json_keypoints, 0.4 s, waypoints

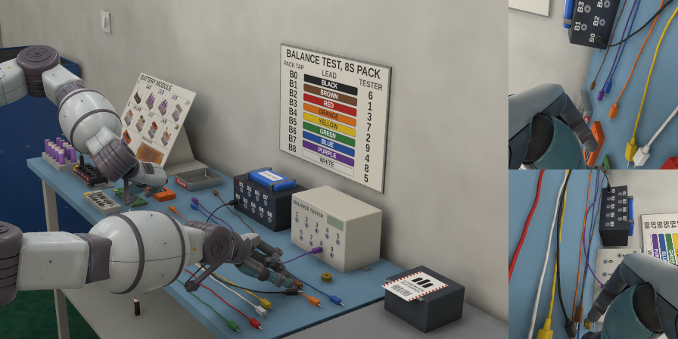R 796 -608 46, 69 -40 -61, 55 83 8, 6, tips 21 39 153, 24 76 155, 9 54 93. L 730 -31 70, 5 71 -70, -100 0 -7, 10, tips 21 -36 153, 23 -79 155, 9 -54 93. Base. Camera -26 -1702 763, 53 78 -32, 83 -56 0
{"right": {"points": [713.0, -560.2, 118.7, 788.5, -618.4, 44.7, 802.7, -597.1, 46.9], "thumb": [21.0, 39.3, 153.4], "index": [23.7, 76.5, 155.4], "middle": [8.9, 54.2, 92.9]}, "left": {"points": [723.9, -116.8, 154.2, 715.0, -31.4, 69.0, 745.4, -31.5, 71.2], "thumb": [21.4, -35.6, 153.2], "index": [23.3, -78.9, 154.9], "middle": [8.7, -54.1, 92.8]}, "base": [0.0, 0.0, 0.000]}

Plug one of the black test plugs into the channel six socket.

{"right": {"points": [712.7, -559.4, 118.0, 788.1, -617.6, 44.0, 802.3, -596.2, 46.1], "thumb": [21.1, 39.3, 153.5], "index": [23.6, 76.4, 155.4], "middle": [8.9, 54.1, 92.9]}, "left": {"points": [709.2, -155.3, 126.6, 703.9, -60.8, 51.9, 727.1, -60.9, 53.8], "thumb": [21.5, -41.8, 152.2], "index": [23.8, -72.0, 154.0], "middle": [8.7, -54.1, 90.8]}, "base": [0.0, 0.3, 0.000]}
